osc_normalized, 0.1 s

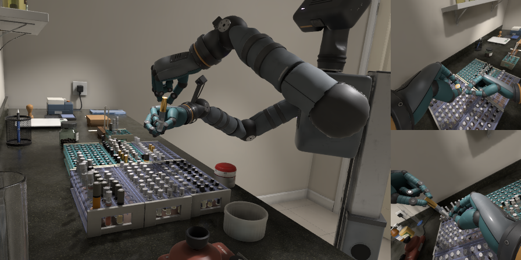R 452 256 166, -28 90 -33, 93 33 14, 0, tips 15 49 120, 25 48 124, 5 49 122, -10 42 57, -22 41 52. L 430 288 250, 28 -40 -87, -93 -33 -14, 1, tips 15 -35 124, 16 -57 125, 7 -45 63, -10 -43 56, -21 -42 51. Camera 153 969 332, 27 -94 -20, -95 -29 8

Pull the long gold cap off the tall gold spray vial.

[0.000, 0.000, 0.000, 0.000, 0.000, 0.000, 1.00, 0.004, 0.007, -0.001, 0.000, 0.000, 0.000, 0.000, 0.000, 0.000, 0.000, 0.000, 0.000, 0.000, 0.000, 0.000, -0.002, 0.007, 0.026, 0.000, 0.000, 0.000, 1.00, 0.000, 0.000, 0.000, 0.000, 0.000, 0.000, 0.000, 0.000, 0.000, 0.000, 0.000, 0.000, 0.000, 0.000, 0.000]
